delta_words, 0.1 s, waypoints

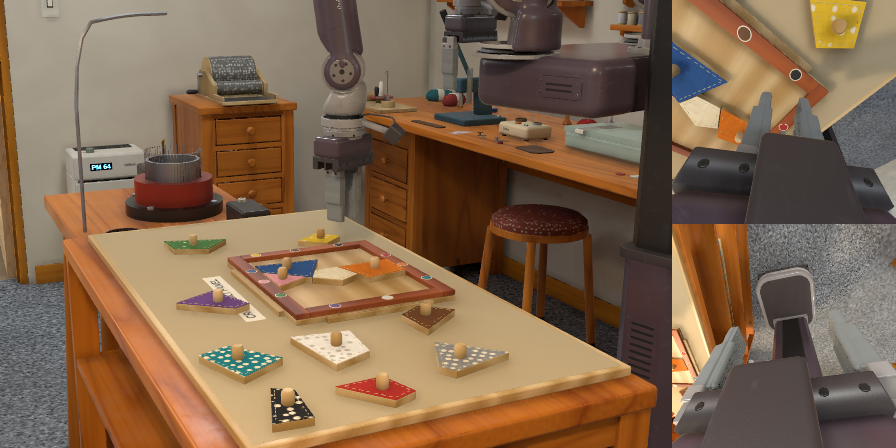R 253 178 1738, 0 100 0, 77 0 63, 94. L 12 351 1406, 0 100 0, 60 0 80, 28. Base. Camera 1281, 0 26 97, 100 0 0

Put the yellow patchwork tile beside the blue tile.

R right 1 tipaway 0 L left 20 down 2 away 45 cw 1 B500500500
